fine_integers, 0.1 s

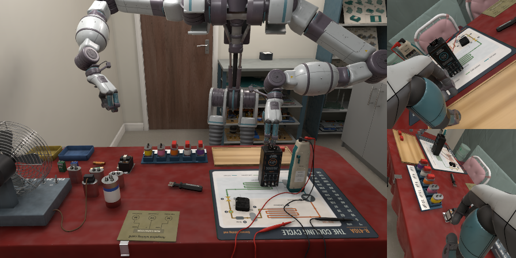R 375 -527 196, 1 -1 -100, 57 82 0, 10, tips 24 37 133, 26 80 136, 8 54 93. L 349 173 105, -1 -2 -100, -99 -11 1, 30, tips 21 -33 153, 34 -83 154, 9 -84 154. Base. Camera 1437 65 600, -90 -18 -39, -19 98 -1
37542,-52673,19575,9311,29890,-33,959,2427,3694,13350,2609,7997,13590,836,5390,9306,34877,17314,10453,23306,-20779,73,3002,2103,-3295,15346,3367,-8301,15416,895,-8373,15405,0,0,0

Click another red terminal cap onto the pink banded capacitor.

37492,-52700,19559,9309,29892,-37,959,2431,3700,13350,2621,7949,13585,836,5401,9239,30495,18363,7452,24171,-19903,49,3032,2099,-3293,15349,3368,-8295,15418,896,-8441,15416,-3,2,2
